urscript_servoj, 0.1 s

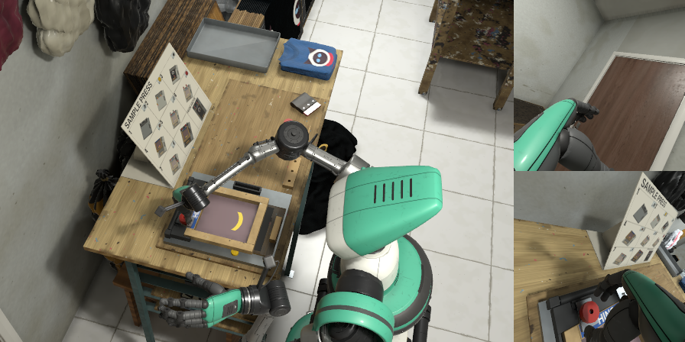R joints 114 17 -104 77 73 -96 105, 606 -90 103, -5 1 -100, 65 -76 -4, 47, tips 15 16 124, 24 78 125, 7 77 125, -10 40 66, -21 39 59. L joints 57 14 8 144 -11 -93 67, 451 326 457, 99 -12 -9, -15 -89 -44, 96, tips 15 12 123, 21 -106 124, 4 -106 125, -13 -107 122, -28 -104 102. Torso joints 221. Base. Camera 166 878 1640, 14 -61 -78, -96 -26 4
servoj([1.9877, 0.3035, -1.8137, 1.3390, 1.2818, -1.6725, 1.8371]) # right
rq_move(131) # right
set_thumb([0.015, 0.016, 0.124]) # right
set_index([0.024, 0.078, 0.125]) # right
set_middle([0.007, 0.077, 0.125]) # right
set_ring([-0.010, 0.040, 0.066]) # right
set_little([-0.021, 0.039, 0.059]) # right
servoj([0.9905, 0.2466, 0.1353, 2.5161, -0.1937, -1.6237, 1.1652]) # left
rq_move(0) # left
set_thumb([0.015, 0.012, 0.123]) # left
set_index([0.021, -0.106, 0.124]) # left
set_middle([0.004, -0.106, 0.125]) # left
set_ring([-0.013, -0.107, 0.122]) # left
set_little([-0.028, -0.104, 0.102]) # left
set_torso([0.221])
set_base([0.000, 0.000, 0.0000])

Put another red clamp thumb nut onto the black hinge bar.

servoj([2.0564, 0.4670, -1.8392, 1.5570, 1.2361, -1.6186, 1.8276]) # right
servoj([0.9978, 0.2474, 0.1284, 2.5158, -0.1977, -1.6296, 1.1657]) # left
set_base([0.000, 0.000, -0.0001])
